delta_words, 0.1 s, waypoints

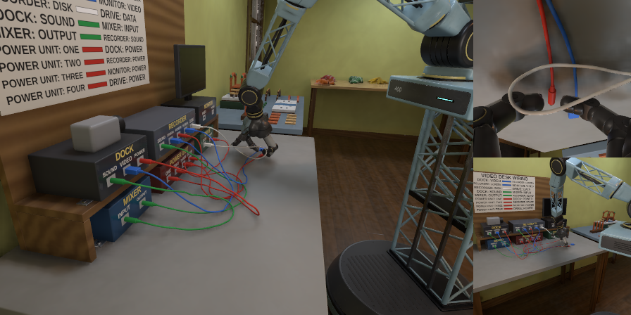R 108 398 1122, 19 92 35, -74 -10 67, 20, tips 0 -22 157, 30 122 159, 0 21 160, -30 122 159. Camera 421, 1 35 94, 100 -2 0

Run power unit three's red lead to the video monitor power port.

R left 2 down 18 away 1 tipaway 0 open 1t500500500i500503498m500500500r500503497
